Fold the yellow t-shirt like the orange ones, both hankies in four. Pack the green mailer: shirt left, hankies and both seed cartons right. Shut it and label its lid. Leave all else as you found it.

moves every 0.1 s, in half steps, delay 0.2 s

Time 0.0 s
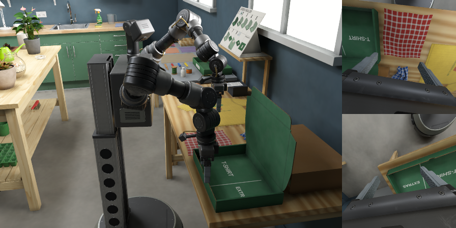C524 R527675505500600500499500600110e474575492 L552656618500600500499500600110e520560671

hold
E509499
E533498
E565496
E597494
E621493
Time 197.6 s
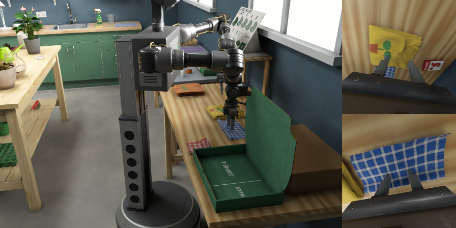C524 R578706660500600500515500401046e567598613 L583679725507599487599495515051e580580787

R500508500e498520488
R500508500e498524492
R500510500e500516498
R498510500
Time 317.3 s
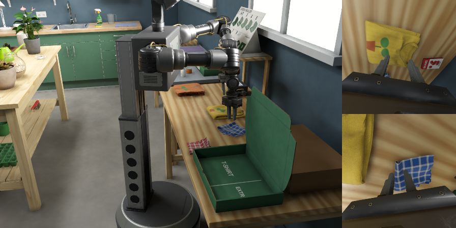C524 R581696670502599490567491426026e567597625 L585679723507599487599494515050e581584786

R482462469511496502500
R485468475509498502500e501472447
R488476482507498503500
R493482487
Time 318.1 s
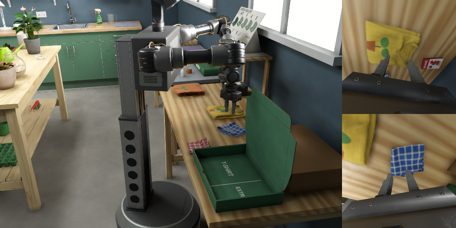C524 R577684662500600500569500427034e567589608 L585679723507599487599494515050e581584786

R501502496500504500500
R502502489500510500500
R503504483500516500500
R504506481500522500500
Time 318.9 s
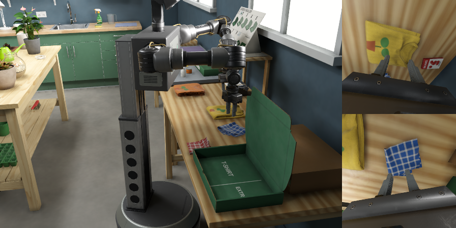C524 R578686656500600500551500414034e567592602 L585679723507599487599494515050e581584786

R508510468500536500500
R506512468500534500500
R508512468500534500500
R508514468500536500500
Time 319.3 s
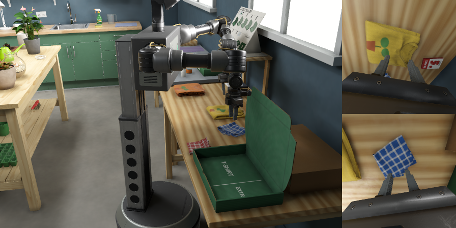C524 R580688650500600500528500404034e566594596 L585679723508599487599494515050e581584786

R509520464500536500500
R510526459500534500500
R511526463500530500500
R508524470500526500500
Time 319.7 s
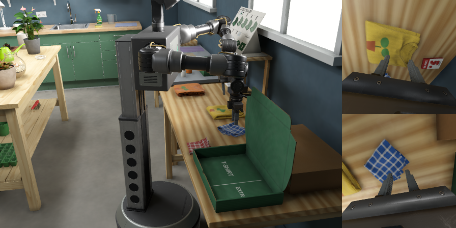C524 R581692642500600500503500400034e565598590 L585679723508599487599494515050e581584786

R504518479500518500500
R503512485498512500500
R503506493498506500500
hold
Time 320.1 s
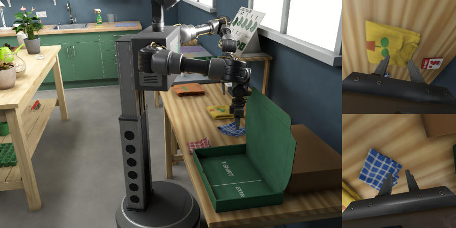C524 R583696637499600500488500401034e563602586 L585679723507599487599494515050e581584786

R500500500
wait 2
R500502502502500498500
R501506504
R501512504502500500500
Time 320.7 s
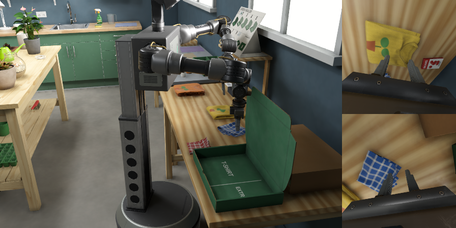C524 R583697637500600500487500401034e563602586 L585679723508599487599494515050e581584786

R501514506
R500518508502500500500
R500522510504500499500
R502524512
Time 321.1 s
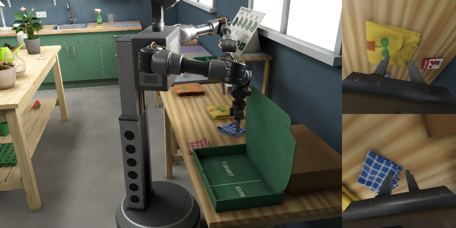C524 R583700638500600501487501401034e563604587 L585679723507599487599494515050e581584786

R502522512504500499500
R502522510
R501524506
R501522504502500500500
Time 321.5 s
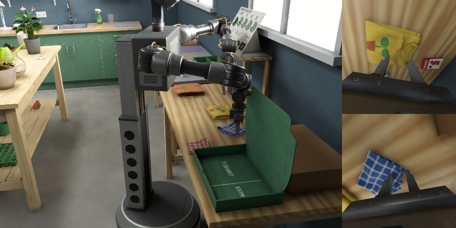C524 R584705641500600504487504401034e563608588 L585679723508599487599494515050e581584786

R500518502
R500514500
R498510500
hold
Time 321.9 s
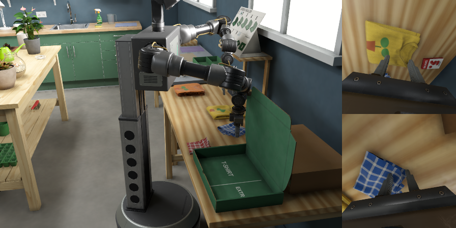C524 R584708641500600504487504401034e563611588 L585679723508599487599494515050e581584786

hold
hold
R500506500500500500496
hold
hold
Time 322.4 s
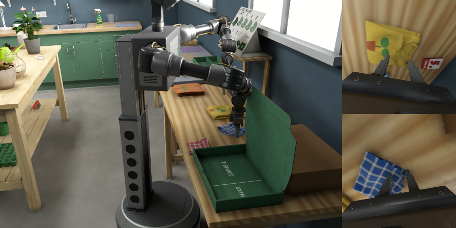C524 R584709641501600504487504401034e563611589 L585679723508599487599494515050e581584786

hold
R498504500502500502496
hold
hold
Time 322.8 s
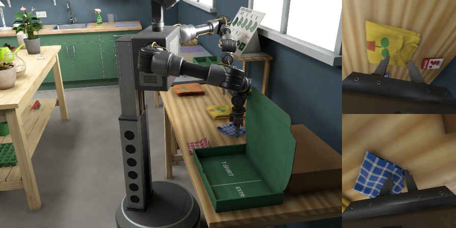C524 R584709641501600504487504401027e563611589 L585679723508599487599494515050e581584786

hold
R500504502502500500495
hold
hold
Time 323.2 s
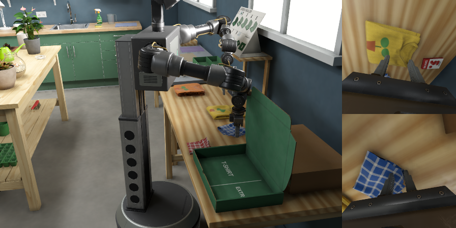C524 R584709641500600504487504401022e563611589 L585679723508599487599494515050e581584786

R500504500500500500500
R500504500500500500495
hold
hold
hold
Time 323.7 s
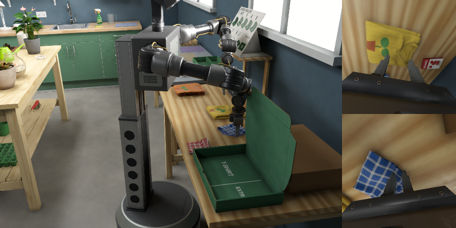C524 R584709641501600504487504401017e563611589 L585679723508599487599494515050e581584786

R498504500500500500496
hold
hold
hold
R500504500502500500496
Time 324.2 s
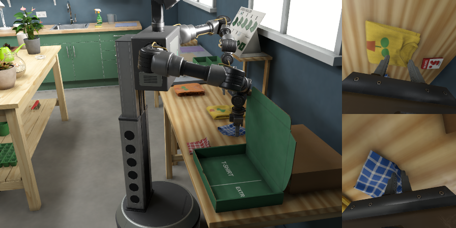C524 R584709641501600504487504401013e563611589 L585679723508599487599494515050e581584786

hold
hold
hold
R500504500500500500497
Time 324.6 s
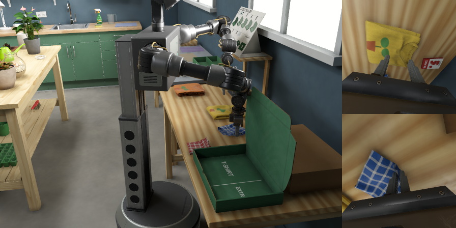C524 R584709641501600505487505401008e563611588 L585679723508599487599494515050e581584786

hold
R500504498498500500505
Re504494507
R500504498500500500495
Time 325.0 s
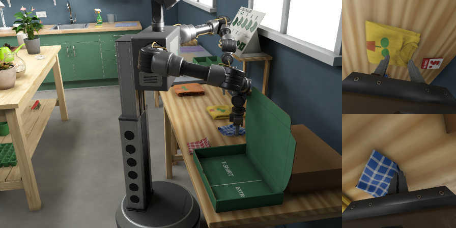C524 R584709641501600504487505401003e563611589 L585679723508599487599494515050e581584786

hold
hold
hold
hold
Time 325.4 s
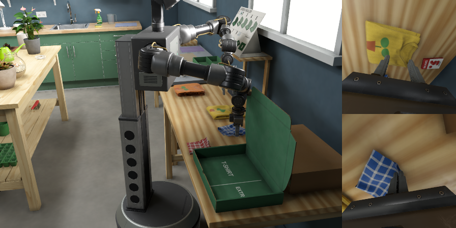C524 R584709641501600505487505401002e563610589 L585679723508599487599494515050e581584786

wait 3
R498500500498500500500
R496494501
R495486503496500501500
R493478506496500501500
R492472510494500501500
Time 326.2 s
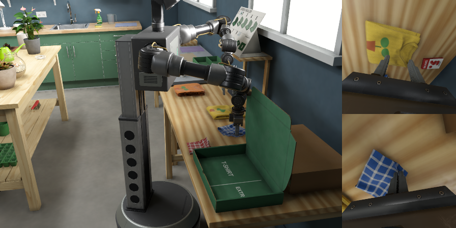C524 R583708641501600504487504401002e563609589 L585679723507599487599494515050e581584786

R490470510494498499500
R487470515497494496500
R485472517499490496500
R484474520501490496500
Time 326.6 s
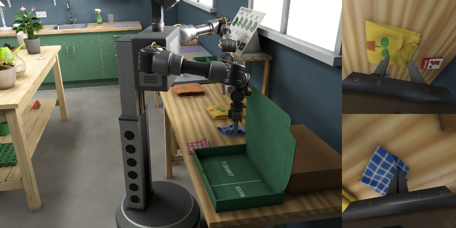C524 R582702643501600500488500401002e565605592 L585679723508599487599494515050e581584786

R484474520501490494500
R484476520501490494500
R484476522501490494500
R482480524499488494500
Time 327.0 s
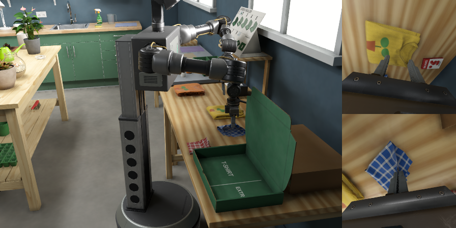C524 R578697647505600501495501400002e565602593 L585679723507599487599494515050e581584786

R480480524499488494500
R481484526499486496500e506476529
R481486528499486496500e507462535
R479488529499486496500e506470531
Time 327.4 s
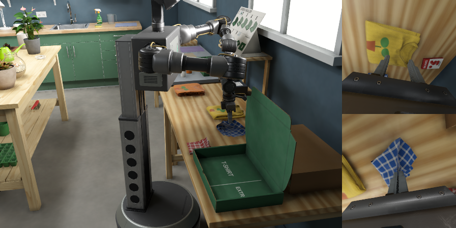C524 R575693652509600501504501400002e566598597 L585679723507599487599494515050e581584786

R479488529499486496500e505484525
R479492529499486496500e504494528
R481494528499486496500e504494530
R480500531502484498500
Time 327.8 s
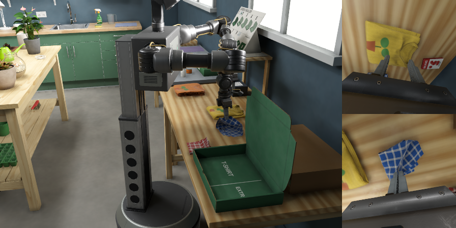C524 R571690658512599502514500401002e567594604 L585679723507599487599494515050e581584786

R482502532504482499500
R484504530504482499500
R486504523504486499500
R489502516502490502500
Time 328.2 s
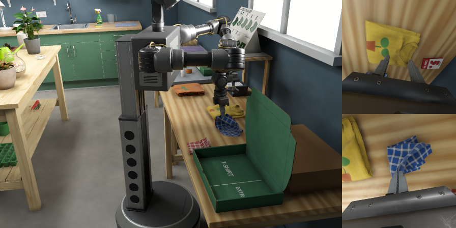C524 R567690665513599504525501403002e567595609 L585679723507599487599494515050e581584786

R490502512502492502500
R495502507
hold
hold
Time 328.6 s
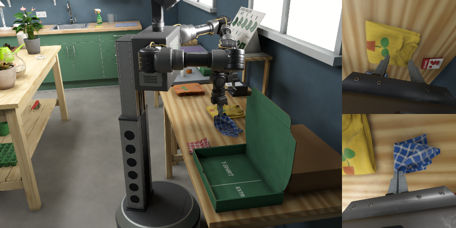C524 R565691668513599507532503405002e567596610 L585679723508599487599494515050e581584786

hold
R500500498500502500500
R501498496502506500500
R502498491502510502500
R504498489502514502500
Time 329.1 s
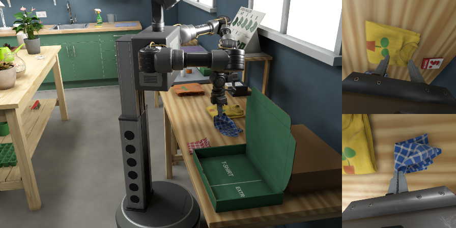C524 R565691668513599507531503405002e567596610 L585679723508599487599494515050e581584786

R505498485503518504500
R507498482503520504500
R507498482505522503500
R507500484505524503500
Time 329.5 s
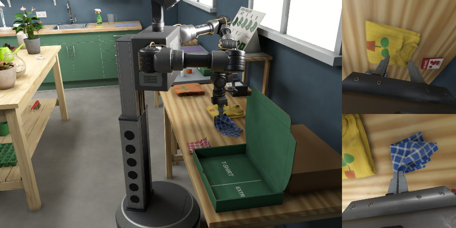C524 R566690665512599508519505402002e567596605 L585679723507599487599494515050e581584786

R507504482505522505500
R509508482503522505500
R508512480503522505500
R508514480505524503500
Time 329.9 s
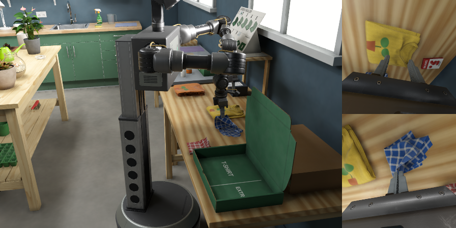C524 R568691661510599509502509400002e567598600 L585679723508599487599494515050e581584786

R508516480505524503500
R507516482503522505500
R507518482503522505500
R507518484505522505500
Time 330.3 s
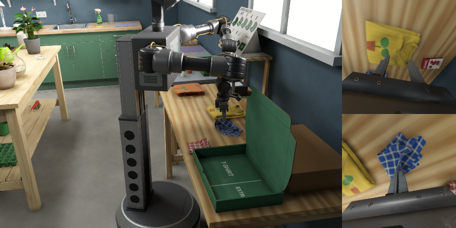C524 R569694657508599510485511402002e566601595 L585679723508599487599494515050e581584786

R507520484505522505500
R507520484503520505500
R505522485503518505500
R504522487503518505500
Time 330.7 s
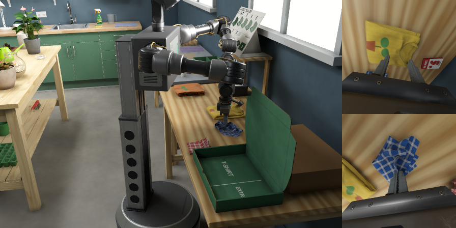C524 R571698654506599512470513406002e564606590 L585679723508599487599494515050e581584786

R504520489503516505500
R502516491503514504500
R503512493503510504500
R503508495502508502500
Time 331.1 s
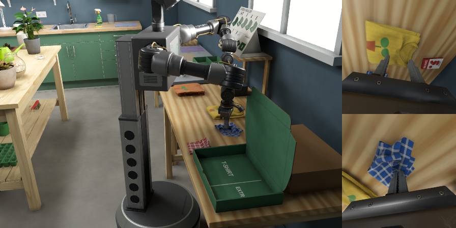C524 R571703652504599514459514410002e563609587 L585679723507599487599494515050e581584786

R502504498
hold
hold
R500492500498502502500
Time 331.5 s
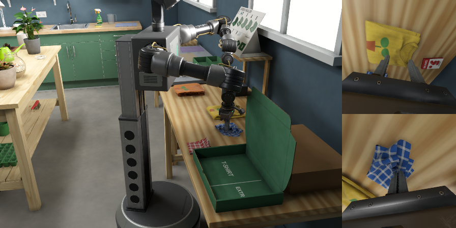C524 R572704651504599515456515412002e562611586 L585679723507599487599494515050e581584786

R502484500496504503500e506482511
R504474501494506501500e509470516
R504464501492508502500
R506454501491512504500
R506448501489514504500
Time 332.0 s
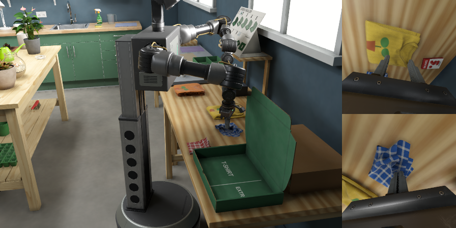C524 R572700651503599512453512413002e564605588 L585679723507599487599494515050e581584786

R508444500487516505500
R510442500488516502500e511438533
R512442500492518502500e505428525
R512444500496520499500e501426516
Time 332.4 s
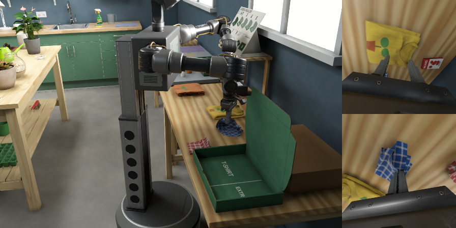C524 R574689651501600504444504417002e566595594 L585679723507599487599494515050e581584786

R512446498498522498500e497434507
R516444497502524498500e494442499
R517444494502526498500
R517444494501526496500
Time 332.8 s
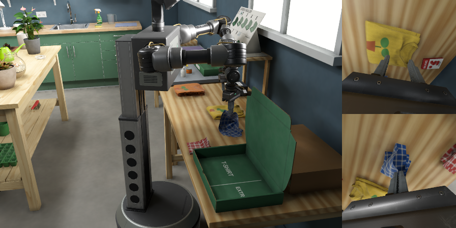C524 R577677651502600500432502427002e565581596 L585679723507599487599494515050e581584786

R517444494501526496500e490454492
R518446496501524496500e487442498
R518444496503524495500e485444499
R517444494501524496500
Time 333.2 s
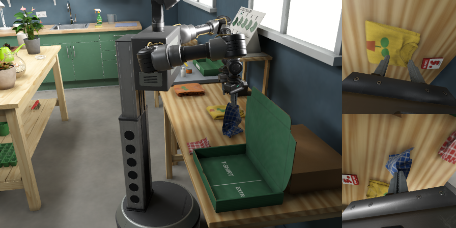C524 R580666650505600501420505440002e563572595 L585679723507599487599494515050e581584786

R519444494501524496500
R521444494504524497500
R521446494504522497500e483456495
R521446494504520497500e480446502
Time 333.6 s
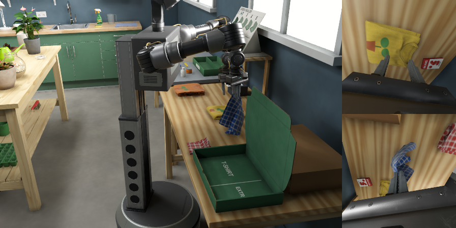C524 R584654649508600501411508455002e561563593 L585679723507599487599494515050e581584786

R519446494502518498500e480452502
R521446494502520498500e483464497
R523446491501520496500e485470497
R523448491503518495500e485472497
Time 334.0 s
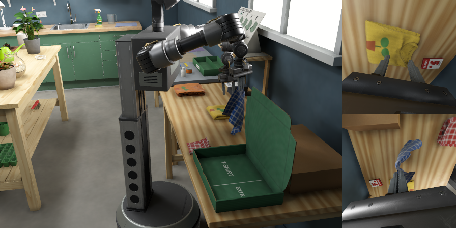C524 R589643648510599502406510468002e557554593 L585679723508599487599494515050e581584786

R519454492504516497500e487474498
R515462495502514500500e487472505
R512470498502512498500e486472509
R508480498500508498500e487476507
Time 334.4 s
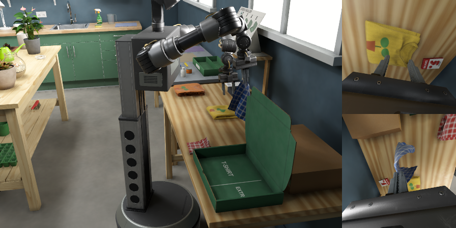C524 R593633646513599502403513481002e554548593 L585679723507599487599494515050e581584786

Re493486504
R502496498
hold
hold
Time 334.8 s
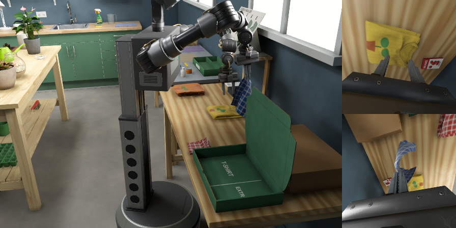C524 R594629646514599502402514485002e552545594 L585679723508599487599494515050e581584786

R500500500
hold
hold
hold
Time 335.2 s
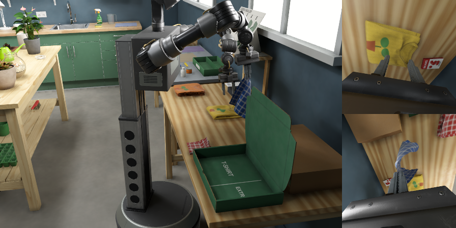C524 R594629646514599502402514485002e552545594 L585679723507599487599494515050e581584786

hold
hold
hold
hold
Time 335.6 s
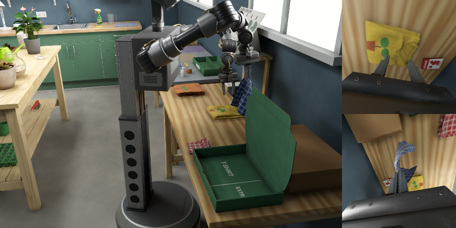C524 R594629646514599502402514485002e552545594 L585679723507599487599494515050e581584786

hold
hold
hold
hold
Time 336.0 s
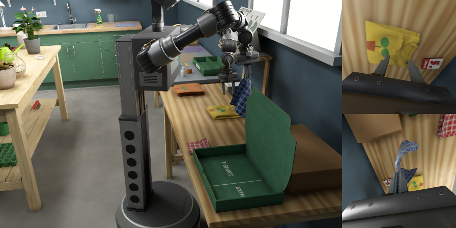C524 R594629646514599502402514485002e552545594 L585679723508599487599494515050e581584786

hold
hold
hold
hold
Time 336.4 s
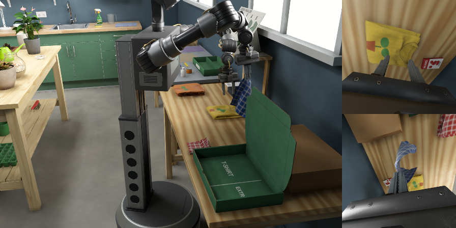C524 R594629646514599502402514485002e552545594 L585679723507599487599494515050e581584786

hold
hold
hold
hold
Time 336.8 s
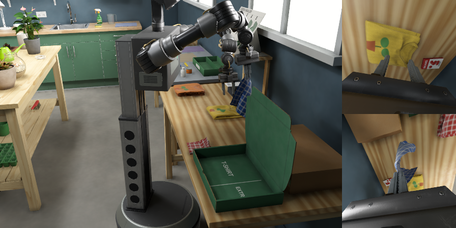C524 R594629646514599502402514485002e552545594 L585679723507599487599494515050e581584786

hold
hold
hold
hold
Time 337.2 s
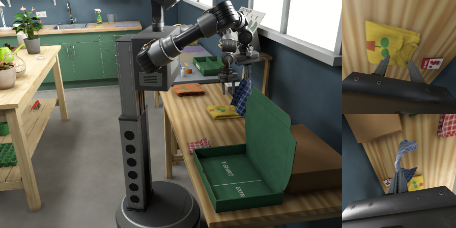C524 R594629646514599502402514485002e552545594 L585679723507599487599494515050e581584786

hold
hold
hold
hold
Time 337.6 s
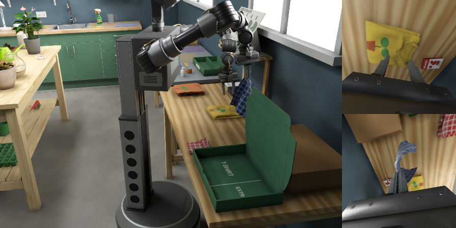C524 R594629646514599502402514485002e552545594 L585679723507599487599494515050e581584786

hold
R500500500502504500500 L499498496498498500500
R500500500502508500500 L500496492
R500500500502514502500 L502496487496496499500
R500500500502518502500 L503494483493496497500
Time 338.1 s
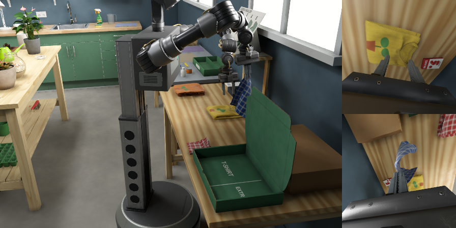C524 R594629646514599502402514486002e552545594 L585679722507599487599495515050e581584786

R500500500502522500500 L500492482491494498500
R500498500504524499500 L502490477491492498497
R498498500504526501500 L501492475491492498500
R498500498504528501500 L501492473491492496500
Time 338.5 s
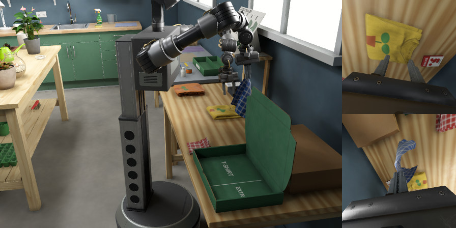C524 R595629646514599502401514501002e553546594 L586678719509598482598494519050e581584786

R500500498504528501500 L501490475491492496500
R500500500504526501500 L501490475491492498500
R500500500502526502500 L503490475491492498500
R500500500502528500500e497492505 L501492475489492496500
